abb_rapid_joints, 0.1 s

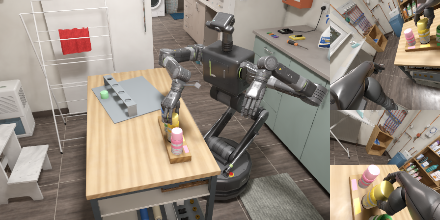R joints 110 -4 -89 63 -112 69 -123, 610 150 163, 6 6 -100, 96 27 7, 43, tips 17 20 124, 27 79 125, 5 76 125, -10 43 56, -22 42 51. L joints 89 93 -39 129 88 -98 48, 350 396 232, 0 0 -100, -97 -25 0, 96, tips 15 12 123, 21 -106 124, 4 -106 125, -13 -107 122, -28 -104 102. Torso joints 197. Base. Camera 1332 979 950, -52 -65 -55, -77 64 -2
T_ROB_R: MoveAbsJ [110.1,-4.3,-88.8,62.7,-111.7,69.0,-122.6], vmax, fine, tool0;
T_ROB_R: g_MoveTo 42.7;
T_ROB_R: Set_thumb [17.3,19.5,123.8];
T_ROB_R: Set_index [26.7,78.7,125.5];
T_ROB_R: Set_middle [5.3,75.8,124.9];
T_ROB_R: Set_ring [-10.2,42.8,56.1];
T_ROB_R: Set_little [-21.9,41.7,50.6];
T_ROB_L: MoveAbsJ [89.5,92.5,-39.4,129.1,88.1,-98.4,48.4], vmax, fine, tool0;
T_ROB_L: g_MoveTo 96.0;
T_ROB_L: Set_thumb [15.1,12.0,123.1];
T_ROB_L: Set_index [21.1,-105.7,124.2];
T_ROB_L: Set_middle [4.0,-106.2,125.3];
T_ROB_L: Set_ring [-12.5,-106.9,121.5];
T_ROB_L: Set_little [-28.1,-104.4,102.2];
Set_torso [196.6];
Set_base [0.0,0.0,0.0];

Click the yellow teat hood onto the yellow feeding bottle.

T_ROB_R: MoveAbsJ [109.6,-4.3,-89.2,62.9,-112.2,68.6,-122.1], vmax, fine, tool0;
T_ROB_R: g_MoveTo 28.1;
T_ROB_R: Set_thumb [20.8,66.2,103.5];
T_ROB_R: Set_index [21.5,50.4,118.2];
T_ROB_R: Set_middle [5.1,50.1,115.8];
T_ROB_R: Set_ring [-10.5,42.3,55.8];
T_ROB_R: Set_little [-21.5,41.7,50.5];
Set_base [-0.1,-0.1,0.0];
